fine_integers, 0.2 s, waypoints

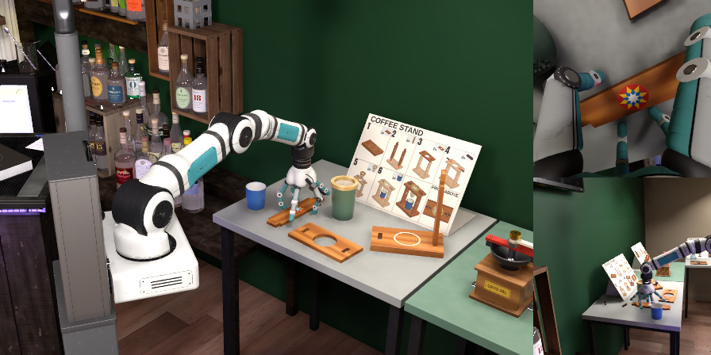R 643 444 15, 0 0 -100, -59 81 0, 90, tips 0 -53 147, 113 -37 129, 31 43 146, -31 43 146, -113 -37 129. Base. Camera -139 -1460 1110, 30 85 -43, 95 -32 1
64278,44398,1480,-9740,29846,-38,8991,0,-5283,14662,11293,-3652,12911,3132,4288,14640,-3108,4285,14647,-11297,-3653,12895,0,0,0

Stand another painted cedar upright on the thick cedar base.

64239,44402,1259,-9734,29841,-66,9013,0,-5190,14662,11231,-3689,12870,3164,4244,14658,-3103,4248,14671,-11301,-3649,12892,7,5,0
